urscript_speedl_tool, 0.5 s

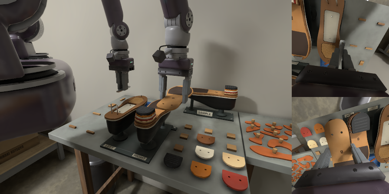R 88 161 473, -2 100 0, -87 -1 49, 65. L -102 172 646, 0 100 1, -90 0 44, 15. Base. Camera 359, 0 32 95, 100 1 0

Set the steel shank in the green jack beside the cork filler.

speedl(in_tool([0.000, -0.001, 0.000, 0.00, 0.00, 0.00]), a=5) # right
rq_move(106) # right
speedl(in_tool([0.115, -0.081, 0.084, 0.00, 0.00, 0.00]), a=5) # left
rq_move(255) # left
set_base([0.000, 0.000, 0.000])
